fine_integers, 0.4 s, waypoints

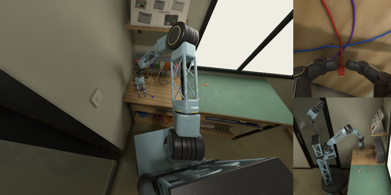R 724 128 793, -5 12 -99, -99 -14 3, 14, tips 0 -20 158, 30 125 156, 0 17 160, -30 125 157. Base. Camera 11 188 1626, 56 -12 -82, -21 -98 0
72391,12812,79341,-23176,20237,1781,1380,0,-1964,15759,3034,12502,15634,0,1746,15979,-3034,12504,15658,0,0,0

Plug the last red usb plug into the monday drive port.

72364,13159,78724,-23175,20230,1779,1374,0,-1952,15763,3034,12495,15643,0,1778,15993,-3034,12497,15666,14,0,-2
